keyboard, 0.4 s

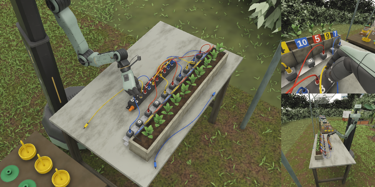R 1 1397 1146, 50 87 -5, -11 0 -99, 0, tips 20 46 148, 23 68 150, 8 53 80, -13 50 72. Base. Camera 2270, 0 77 63, 100 0 0

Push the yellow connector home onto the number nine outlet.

> z6 thumb 0 -6 1 index -1 6 1 middle 0 0 4 ring 0 -1 5
